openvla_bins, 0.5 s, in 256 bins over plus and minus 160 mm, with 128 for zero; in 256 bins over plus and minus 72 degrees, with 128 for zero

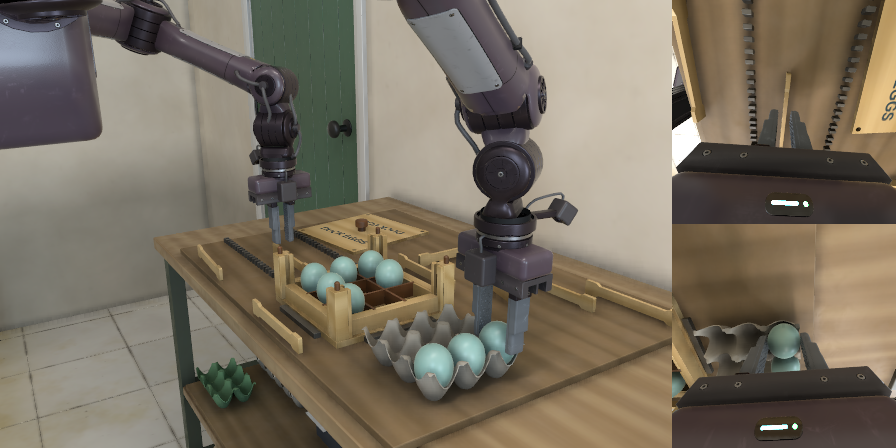R 197 134 758, 3 95 31, 49 26 -83, 44. L -103 23 1202, 4 96 28, 88 -16 45, 16. Base. Camera 416, -3 -96 -28

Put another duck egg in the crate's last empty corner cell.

127 123 130 126 128 127 84 129 128 128 128 128 128 37 128 128 128
